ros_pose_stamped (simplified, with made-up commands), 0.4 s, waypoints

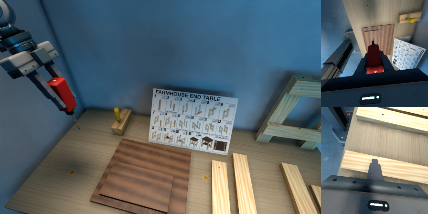R 381 -560 57, 0 51 -86, 100 0 0, 0. L 468 396 509, 0 -32 -95, 100 0 0, 42. Base. Head 11 40. Camera 134 21 820, 75 15 -65, 19 -98 0
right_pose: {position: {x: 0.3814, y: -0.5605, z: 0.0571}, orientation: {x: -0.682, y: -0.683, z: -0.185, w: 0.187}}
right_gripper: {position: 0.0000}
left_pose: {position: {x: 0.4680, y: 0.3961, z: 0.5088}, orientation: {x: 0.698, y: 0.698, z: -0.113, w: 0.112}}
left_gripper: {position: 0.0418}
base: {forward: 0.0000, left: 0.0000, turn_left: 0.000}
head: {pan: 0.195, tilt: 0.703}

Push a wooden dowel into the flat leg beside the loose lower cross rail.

right_pose: {position: {x: 0.3813, y: -0.5597, z: 0.0617}, orientation: {x: -0.682, y: -0.684, z: -0.181, w: 0.184}}
right_gripper: {position: 0.0002}
left_pose: {position: {x: 0.4699, y: 0.3936, z: 0.5102}, orientation: {x: 0.698, y: 0.699, z: -0.113, w: 0.112}}
left_gripper: {position: 0.0316}
base: {forward: 0.0000, left: 0.0001, turn_left: 0.001}
head: {pan: 0.196, tilt: 0.706}
